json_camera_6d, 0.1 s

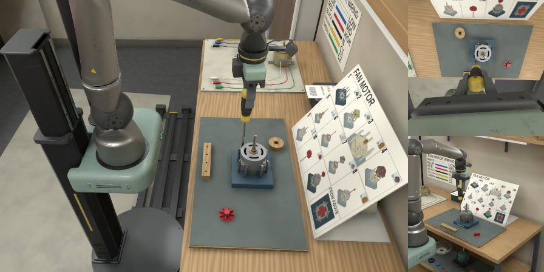R 115 -96 870, 1 72 69, 6 69 -72, 31. Base. Camera 802, -2 -72 -69
{"arm": {"position": [0.115, -0.096, 0.870], "rotation": [0.998, -0.053, 0.034, 0.062, 0.693, -0.718], "gripper": 0.031}, "base": [0.000, 0.000, 0.000]}

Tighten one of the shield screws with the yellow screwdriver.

{"arm": {"position": [0.114, -0.097, 0.871], "rotation": [0.861, -0.362, 0.357, 0.508, 0.593, -0.625], "gripper": 0.022}, "base": [0.000, 0.000, 0.000]}
